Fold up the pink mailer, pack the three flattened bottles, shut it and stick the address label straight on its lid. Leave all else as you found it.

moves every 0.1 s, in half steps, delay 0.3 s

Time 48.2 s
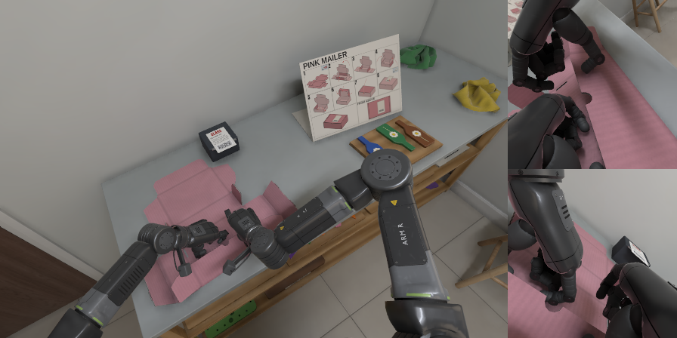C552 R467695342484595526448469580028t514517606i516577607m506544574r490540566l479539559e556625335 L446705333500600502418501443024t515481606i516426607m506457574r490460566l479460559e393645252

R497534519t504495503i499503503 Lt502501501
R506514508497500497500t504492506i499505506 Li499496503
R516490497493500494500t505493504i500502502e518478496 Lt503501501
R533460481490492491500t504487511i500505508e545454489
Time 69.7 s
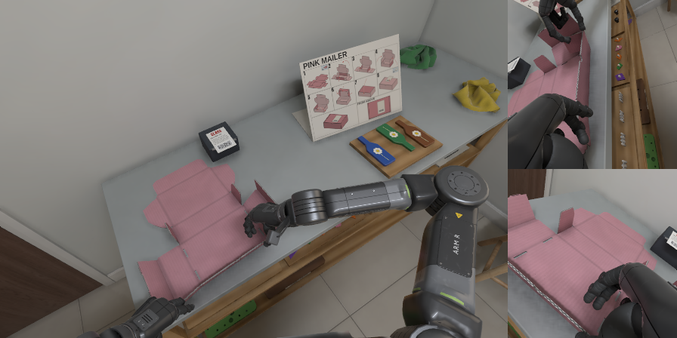C552 R484680329484597481425500566035t514522624i524572626m507571625r490540566l478539560e590633326 L432684276499600500444500417094t515512623i523395625m505411626r490459566l479461559e373630192

hold
hold
hold
hold
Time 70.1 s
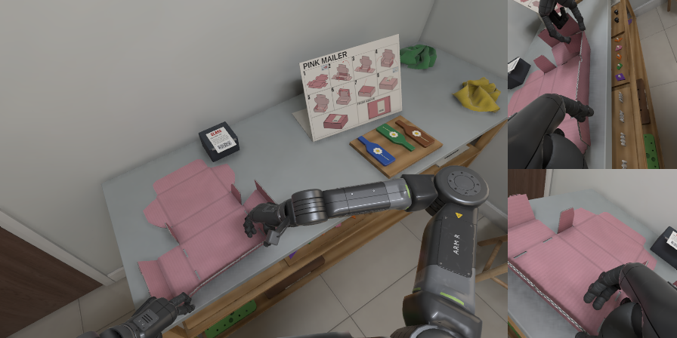C552 R484680329484597481425500566035t514522624i524572626m507571625r490540566l478539560e590633326 L432684276499600500444500417096t515512623i523396625m506394625r490459566l479461559e373630192

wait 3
R501518497t501503500i500496500m500497500
R501538497t501505500i500494500m500495500
R501552497t500505500i500494500m500495500
R501546497t500505500i500494500m500495500
R501530497t500504500i500494500m500495500
Rt500504500i500494500m500495500
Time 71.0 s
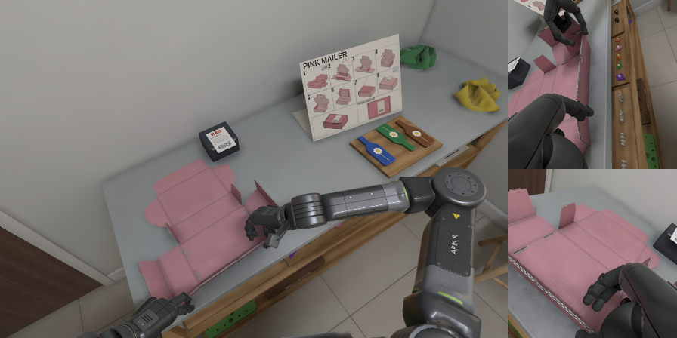C552 R484685328484597481425500566028t515525624i524568626m507568625r490540566l478539560e590634326 L432684276499600500444500417096t515512623i523396625m506394625r490459566l479461559e373630192

R500498500t500504500i500494500m500495500
Rt500504500i500494500m500495500
Rt500505500i500493500m500495500
Rt500505500i500493500m500495500
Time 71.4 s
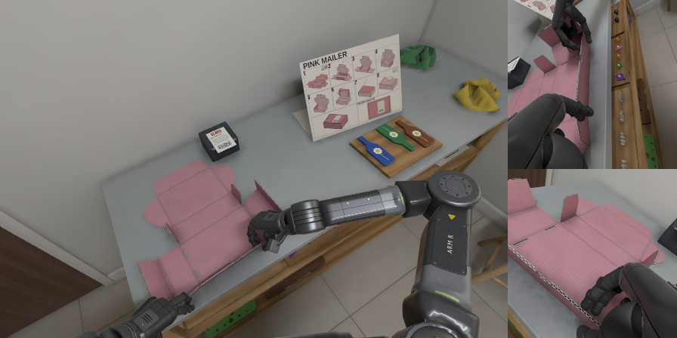C552 R484691328484597480425500566016t515530624i524561626m506562625r490540566l478539560e590637327 L432684276499600500444500417096t515512623i523396625m506394625r490459566l479461559e373630192

Rt500505500i500494499m500494500
Rt499500500i499497499m500494500 L501502502t500498501i501500500m500502500
R500502500t500505498i499494498m500498499 L495518518
R499506503t501513495i498491497m499497497r500500498l501500498 L488534532t500496501i500502500m500503500
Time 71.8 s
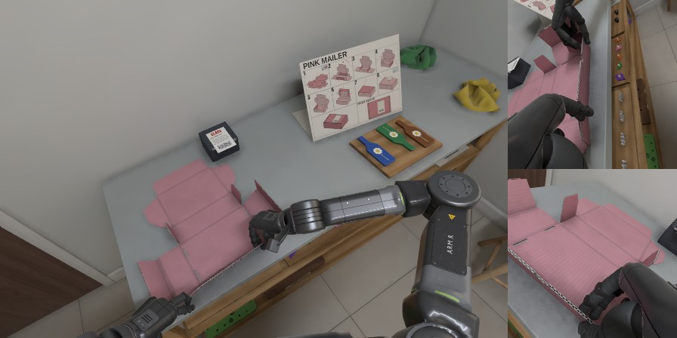C552 R484691328484597481425500566005t515534625i525554627m507555626r490540566l478539560e590637327 L432684276499600500444500417096t515512623i523396625m506394625r490459566l479461559e373630192

R495508509t502521492i497488495m499494495r500500497e495496504 L478534534m500503500
R492508512t502522492i496487495l501500497 L472524526500498500500t500490503i500504501m500506501r500500498l500500499
R490510513r500500497l501500497 L472510521500482500500t500484503i500505501m500509501r500500497l501500497
R492514512r500500497 L478504521500468500500t500485503i500505501m499508501
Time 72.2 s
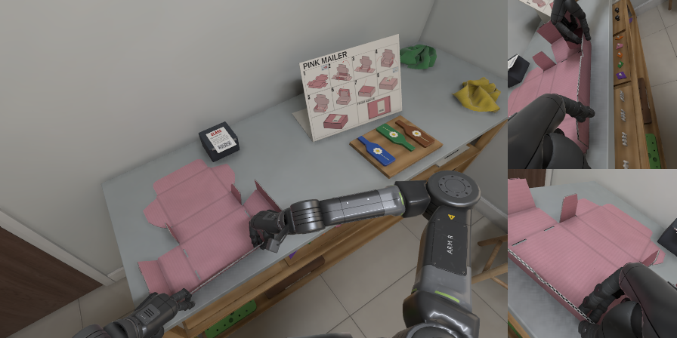C552 R484691329483597481425500566000t516536624i525552626m506550623r490540564l479539558e589637327 L430689280500600500443500418095t515509624i523401626m507397625r490459566l479461559e373631197

Rr500500497l500500498 L488498523503464501500t500485502i500505500m499508500r500500497
R498516501i496486494r500500497l500500498 L496498519501468502500t500488501i500503499m499506500r500500497l500500498
R501514497 L499496518500472500500t500490500i500502499m500505500l500500498e499492518
Rt500519493r500501497l500501498 L500498520500474500500t500498499i500498498m500501500r500500497l500500498e502488523
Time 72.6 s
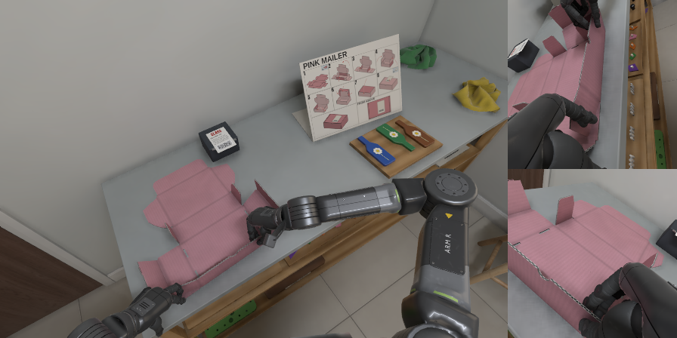C552 R482691332483597481425499566000t516538624i525553626m506549622r490540561l479539556e588636328 L425691284500600500455500411071t515494627i523410628m507406626r490459563l479460557e373632197

L502498523500474500500t500499499i500497498m500501500r500500497l500499498e501494528
L506496524500474500500t500497499i500500498m500502499l500499498e500498530
Rt501520492i495487495r499501499l500501498 L508500523500474500500t501494498i500503498m500504499r500499498l500499498e504500538
L508498523500474500500t500498498i500503499m500502499r500499498l500499498
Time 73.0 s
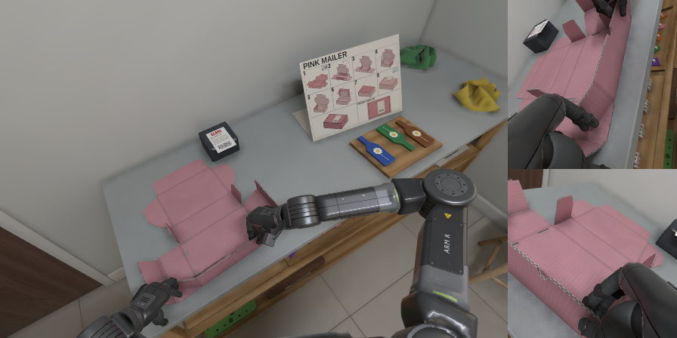C552 R482691332483597481425500566000t517537624i526552626m506549622r491541558l479540553e588636328 L425691289500600500475500403056t515484627i523414628m507413626r490460559l479460554e373630202

L511496524501474502500t500506498i501504498m500505500r500500507l500501506
Rr500501499l500501499 L512498523501474502500t499513499i501497499m500498501
L515500524500476500500t499516499i501492499m499491500
L517500523500476500500t500503500i500499500m500497501l501501503
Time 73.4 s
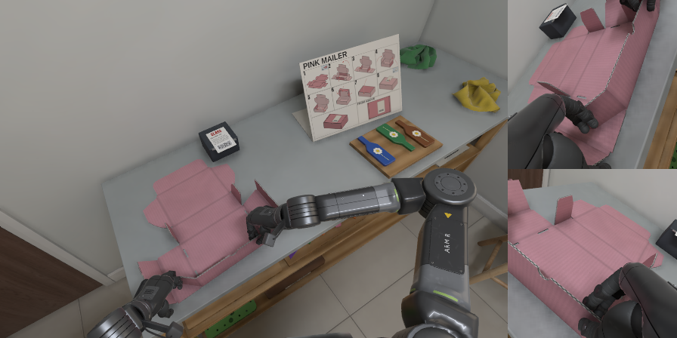C552 R482691332483597481425500566000t517538624i525552626m506549622r490542557l478541551e588636328 L427691293500600500493500400048t516481625i523418626m507418625r491459558l478459553e374630210

L524498529500470500500t500503500i500496500m500497500r500500502l500500501
L532498536500462500500t500498500i500501500m500503500l500500501
L539498538500458500500
L541498534500460500500t500497500i500502500m500503500e539492592
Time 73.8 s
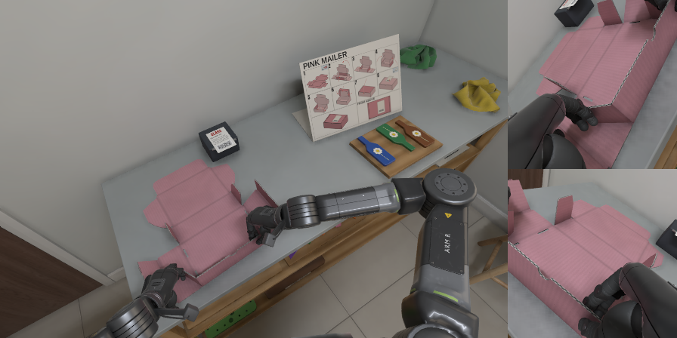C552 R482691332483597481425500566000t517538624i525552626m506549622r490542556l478542551e588636328 L429691297500600500507500400063t515492625i524415625m506413626r491459565l479461559e375631216

L541498528501462502500m500501500
L538498522501464502500t501491500i500504500m500504500r500500498l501500498
L535498519500466500500t501485499i500507500m500507499r500500497
L533498514500470500500t501484498i500508499m500508498l501500497
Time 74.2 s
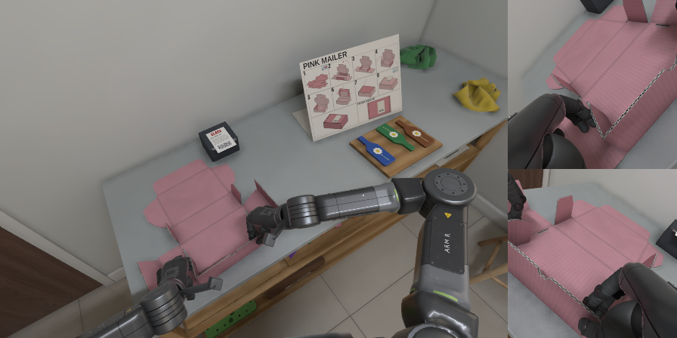C552 R482691332483597481425500566000t517538624i525552626m506549622r490542556l478542551e587636328 L437691304500600500534500406059t515491625i523417625m506416625r491460566l478461560e380631233

L529500511500480500500t501482497i500511499m500511498r499500497l501500497
L525498506t500489498i500508499r499500497
Rt500519493r500501500 L519498503t500492498i500506499m500506499r500500497l500500498
L515498500t499509502i501497501m500499502r500500504l500500504
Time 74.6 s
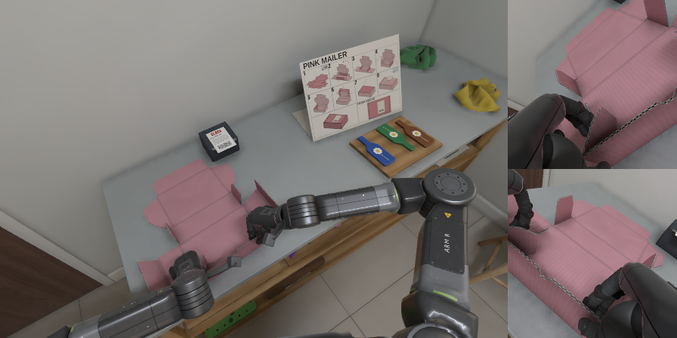C552 R482691332483597481425500566000t517538624i525552626m506549622r490542556l478542551e587637328 L444691308500600500554500416036t516475623i523425625m506423624r491460564l479461557e388630246

L512500501t499508502i501498501
L509498500t500502501i500501500m500500501r500500503l500500503
L509498500t501490498i500506499m500504499r500499498l500499498
Lt501483495i499510498m500508497r500500497l500500497
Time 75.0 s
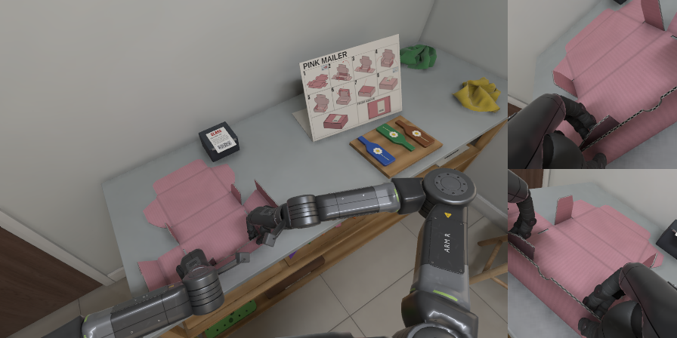C552 R482691332483597481425499566000t517538624i525552626m506549622r490543556l478542551e587637328 L447691309500600500556500417031t515473623i523427625m506428625r490460565l479461558e392631251

L504498500t501484495r500500497l501500497
L504498498t501488496i499509498m500507498r500500497l501500498
Lt500497500i500503499m500502500l501499498
L503498501t501497500i500503500m500501501r500500497l500500498
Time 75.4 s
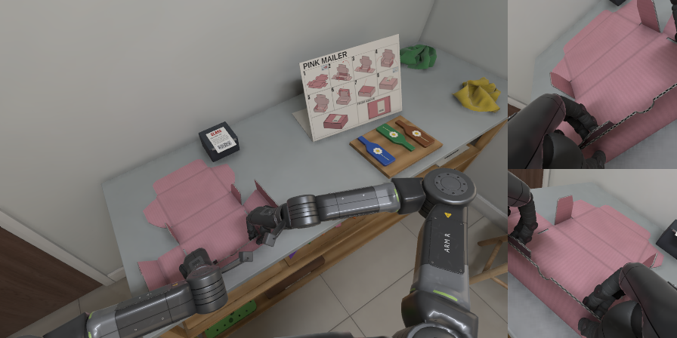C552 R482691332483597481425499566000t517538624i525552626m506549622r490543556l478542551e587637328 L449691309500600500555500417013t516462621i523434624m506433623r490460563l479460557e393631252

L503498501t501495499i500502500m500501501l500500498
L504498500t502494498r500499497l500500498
Lt502492497i500503499m500502499l500499498
Lm500502499
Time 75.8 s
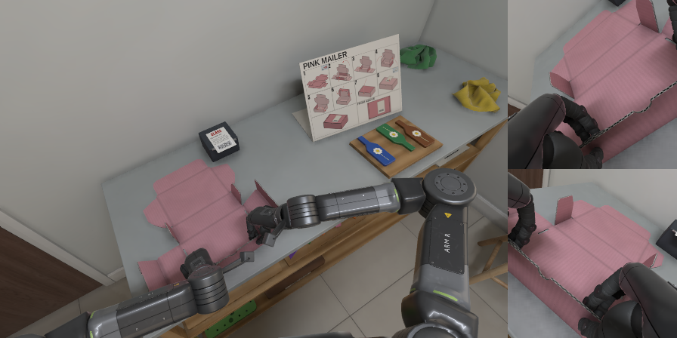C552 R482691332483597481425499566000t517538624i525553626m506549622r490543556l478542551e587637328 L449691309500600500555500417008t515460621i523438624m506437623r490460560l479460554e393631253

Lt502490497i500507499m500505499r499499498l500499499
Ll500499499
L503498501500500500500t503489496i499508498
Lt503488496i499509498m499505499r500499499e503492503
Rt499519493 Lt503487495
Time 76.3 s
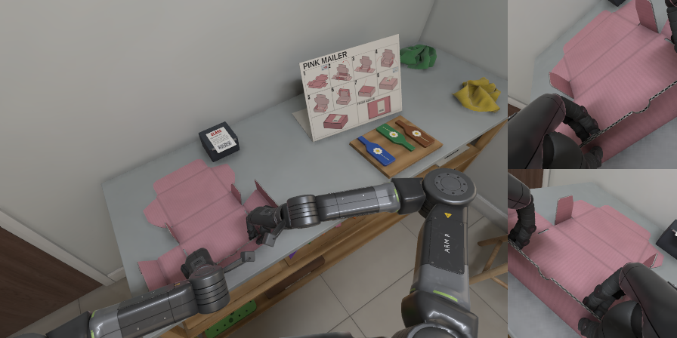C552 R482691332483597481425499566000t517538624i525553626m506549622r490543556l478542551e587637328 L450691309500600500556500417004t515458621i523438624m506440623r490458557l478459552e394631253

hold
L502500499t504486495i499509497m500505498r500499500
hold
L504500500
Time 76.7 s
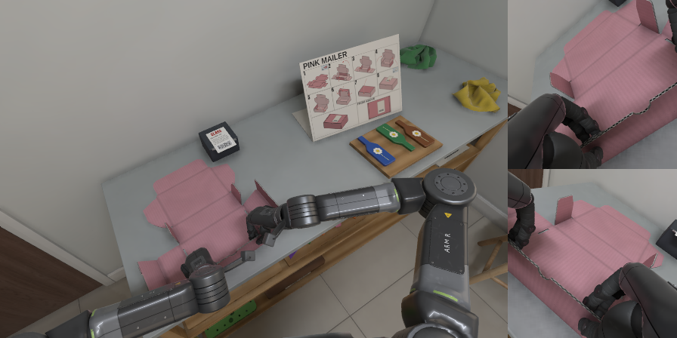C552 R482691332483597481425499566000t517538624i525553626m506549622r490543556l478542551e587636328 L450691309499600500556500417003t515458622i523439625m506441624r490457556l478458551e394630253

Lt502493498i499505499m500503499
L503496501t500500499i500500501m499500500r500501500
L503494501t500501500i500499500m500499500
L501492502t500502500i500498500m500498500
L495474502500508500500t500502500i500498499m500498500
L486442502498520501500t500502500i500497500m500497500
L476428504499530503500t500512501i500491500m500491501r500500503l500501503
L469442514499536503500t501516501i500491500r500501504
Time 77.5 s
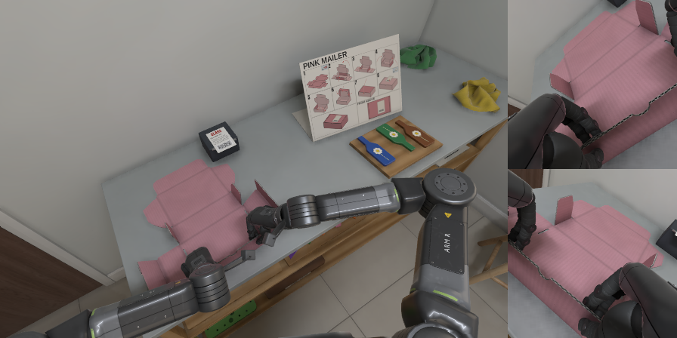C552 R482691332483597481425500566000t517538624i525553626m506549622r490543556l478542551e587636328 L450690310500600500556500417007t514461622i523437626m506439624r490458556l478458551e394630254

L467468519498538501500t501514501i500495500m501493501r500503505l501502506
L465484524499540498500t500507501r500501505e472496458
L466488526501540497500r500501504l500500503e473502459
L466492526502540499500r500499503l500500502
